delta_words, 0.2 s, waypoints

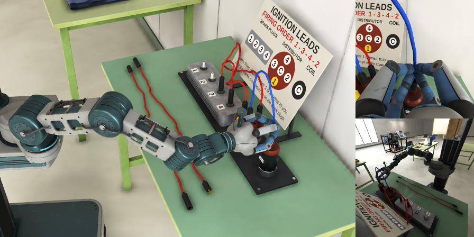R 289 1002 1110, 86 14 50, 30 65 -70, 5, tips 0 -12 157, 14 0 158, 0 12 158, -13 0 157. Base. Camera 1204, 0 65 76, 100 0 0

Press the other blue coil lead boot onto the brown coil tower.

R down 11 tipleft 1 close 5t500523485i465500475m500464473r533500475 B500500500
